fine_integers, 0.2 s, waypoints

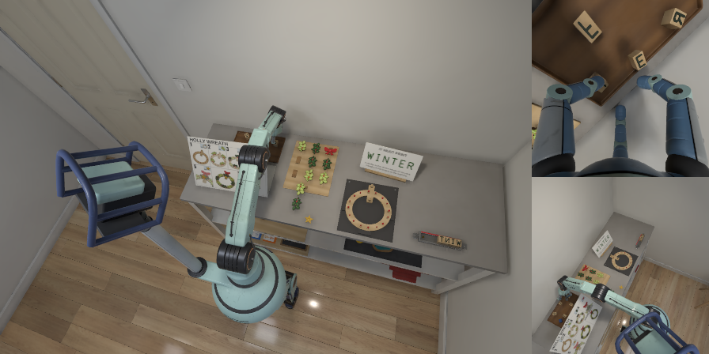R 713 100 926, 18 30 -94, 92 29 27, 54, tips 0 -35 147, 31 18 147, -30 18 147. Base. Camera -185 -366 2266, 41 27 -87, 27 -95 -17
71317,10049,92620,-17706,-25048,-5465,5430,0,-3496,14679,3061,1768,14670,-3025,1789,14673,0,0,0

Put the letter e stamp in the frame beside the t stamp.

71277,10029,92638,-17705,-25048,-5470,5436,0,-3518,14685,3048,1755,14670,-3100,1852,14665,-80,2980,17
